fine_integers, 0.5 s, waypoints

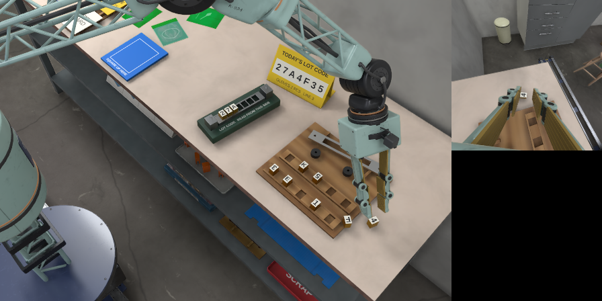R 708 -801 913, -21 -48 -85, -93 37 2, 35. Base. Camera 67 -990 1986, 37 44 -82, 74 -67 -3
70776,-80070,91345,14905,-21845,4016,3479,0,0,0

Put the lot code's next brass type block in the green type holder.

70896,-81693,88253,15296,-21314,4615,3478,-2,0,0
